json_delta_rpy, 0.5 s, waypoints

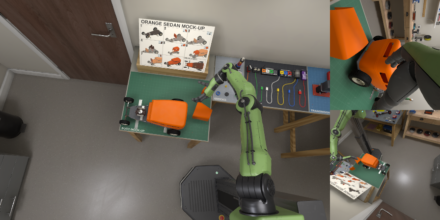R 168 -677 1034, 71 -24 -66, 27 96 -6, 96, tips 15 -12 123, 21 104 125, 4 106 125, -12 107 122. Base. Camera 381 -250 2220, -1 -26 -97, -100 5 0

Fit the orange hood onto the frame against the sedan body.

{"arm": {"position": {"x": -70.7, "y": 108.8, "z": -83.7}, "rotation": {"roll": 10.4, "pitch": 0.6, "yaw": -1.3}, "grip": 0.99, "thumb": {"thumb_x": 0.1, "thumb_y": 0.3, "thumb_z": -0.1}, "index": {"index_x": 0.5, "index_y": 0.7, "index_z": -0.1}, "middle": {"middle_x": 0.0, "middle_y": 0.1, "middle_z": 0.0}, "ring": {"ring_x": 0.0, "ring_y": 0.1, "ring_z": 0.0}}}
